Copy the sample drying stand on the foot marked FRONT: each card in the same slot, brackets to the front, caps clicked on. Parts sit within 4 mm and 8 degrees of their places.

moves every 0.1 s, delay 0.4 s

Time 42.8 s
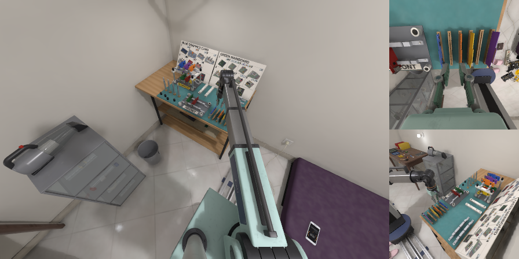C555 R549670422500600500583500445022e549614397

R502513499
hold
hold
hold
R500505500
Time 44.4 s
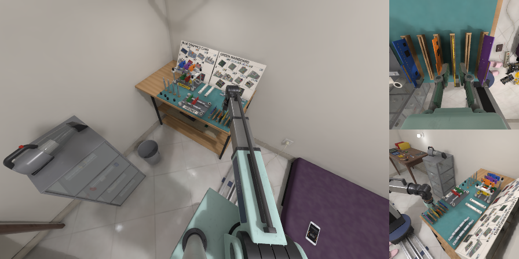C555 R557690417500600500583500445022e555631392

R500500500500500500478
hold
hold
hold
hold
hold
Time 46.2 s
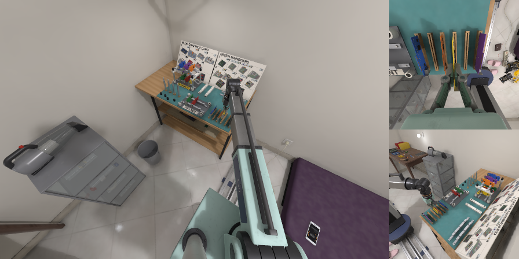C555 R553672419500600500583500445000e551614395

R439512540
R440516539
R441519538
R448525533
R458530527
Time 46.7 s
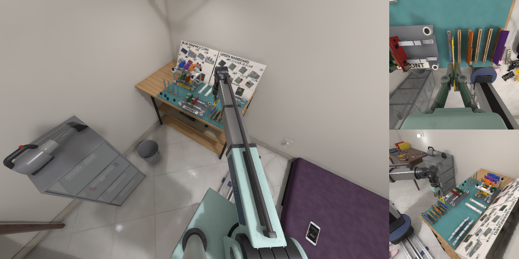C555 R530667435500600500583500445000e532612410

R473531517
R487526509
R496517503
hold
R500503500
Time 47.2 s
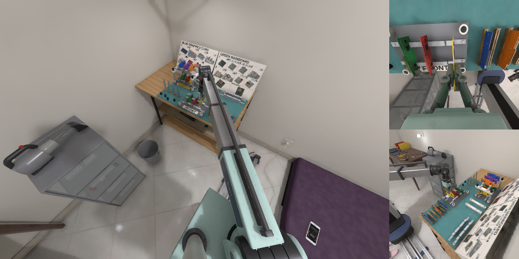C555 R511676447500600500583499445000e514620423

hold
hold
hold
R500502500
R499504500
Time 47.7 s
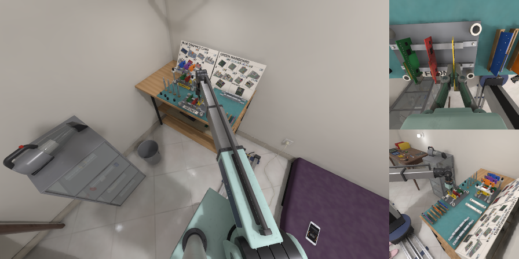C555 R509682448500600500583500445000e513624423

R499506500
R500507500
R500507500
R500507500
R500507500
R500508500
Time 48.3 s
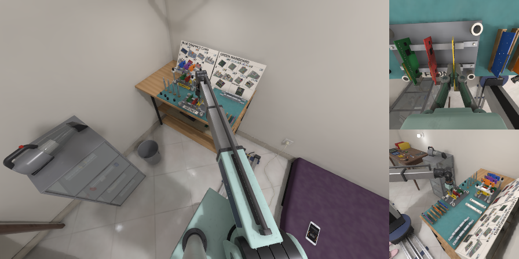C555 R509684448500600500583500445000e513626423

R500508500
R500508500
R500506500
R500504500
hold
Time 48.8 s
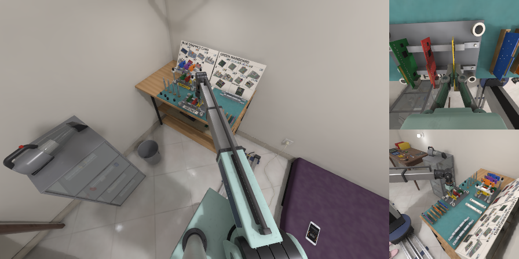C555 R509686448500600500583500445000e513629424

hold
R500502500500500500524
hold
hold
hold
hold
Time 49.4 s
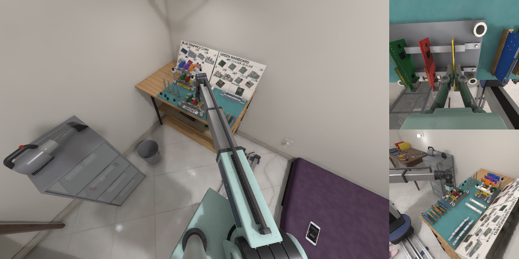C555 R509688448500600500583500445001e513630424

hold
R500495500
R500487500
R499473500
R498456502
R492445507
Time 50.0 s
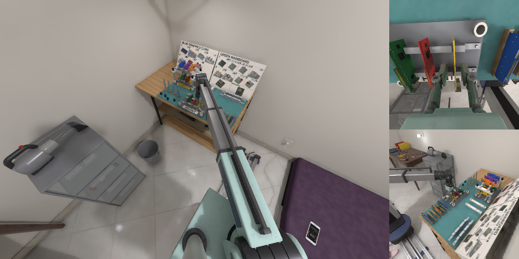C555 R509688448500600500583500445030e513630423

R482441515
R470446524
R460454532
R454462537
R450469540
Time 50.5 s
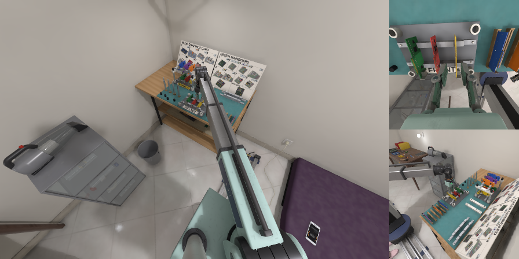C555 R505669451500600500583500445030e511615425

R450476540
R452483538
R459492532
R470502523
R482508514
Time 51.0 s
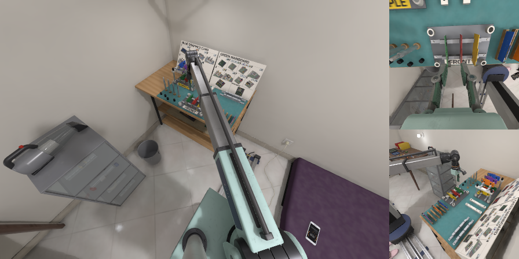C555 R489656464500600500583500445030e495601440

hold
hold
hold
hold
R499500500
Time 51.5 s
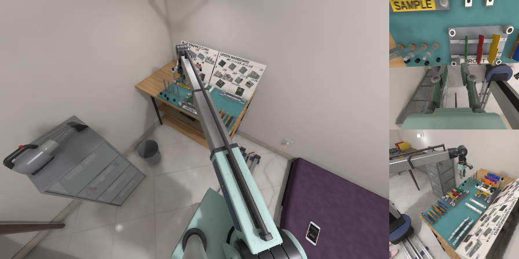C555 R477655473500600500583500445030e484601449

R499500499 B501500500
R498500498 B502500500
R498500497 B503500500
R498500496 B504500500
R497500495 B505500500
R496500494 B507500500
R495500493 B508500500
